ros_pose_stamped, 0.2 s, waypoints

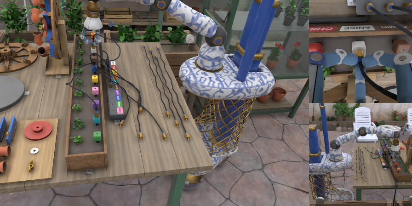R 680 -131 134, 6 8 -100, 53 84 10, 8, tips 0 -14 131, 9 7 130, -10 5 130. Base. Camera 706 1170 805, -23 -74 -63, -97 22 9
pose: {position: {x: 0.6800, y: -0.1315, z: 0.1337}, orientation: {x: 0.276, y: 0.960, z: 0.046, w: 0.019}}
gripper: {position: 0.0077}
thumb: {thumb_x: 0.0000, thumb_y: -0.0138, thumb_z: 0.1313}
index: {index_x: 0.0087, index_y: 0.0071, index_z: 0.1303}
middle: {middle_x: -0.0095, middle_y: 0.0048, middle_z: 0.1301}
base: {forward: 0.0000, left: 0.0000, turn_left: 0.000}

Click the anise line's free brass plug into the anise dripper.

pose: {position: {x: 0.6776, y: -0.1362, z: 0.1424}, orientation: {x: 0.276, y: 0.960, z: 0.047, w: 0.021}}
gripper: {position: 0.0296}
thumb: {thumb_x: 0.0000, thumb_y: -0.0228, thumb_z: 0.1333}
index: {index_x: 0.0207, index_y: 0.0111, index_z: 0.1333}
middle: {middle_x: -0.0205, middle_y: 0.0118, middle_z: 0.1331}
base: {forward: -0.0001, left: -0.0001, turn_left: 0.000}
